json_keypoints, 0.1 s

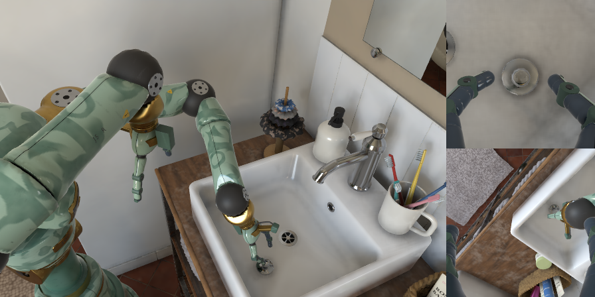R 299 52 392, 0 0 -100, 0 100 0, 83, tips 0 -49 96, 0 49 97. L 470 171 64, 50 -3 -87, -4 -100 1, 37, tips 0 24 97, 0 -23 97. Camera 536 -264 817, -26 66 -70, 93 36 0
{"right": {"points": [299.3, 52.0, 512.0, 299.0, 0.2, 392.1, 299.1, 103.4, 391.9], "thumb": [0.0, -49.5, 96.5], "index": [0.0, 49.0, 96.9]}, "left": {"points": [410.3, 174.6, 168.0, 469.0, 143.2, 64.3, 471.4, 199.6, 63.9], "thumb": [0.0, 24.4, 96.6], "index": [0.0, -23.0, 96.7]}}

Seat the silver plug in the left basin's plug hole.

{"right": {"points": [299.2, 52.0, 511.9, 299.0, 0.2, 392.0, 299.1, 103.4, 391.9]}, "left": {"points": [409.8, 174.2, 152.3, 468.5, 145.3, 48.5, 470.7, 196.8, 48.2], "thumb": [0.0, 21.0, 96.0], "index": [0.0, -19.2, 96.1]}}
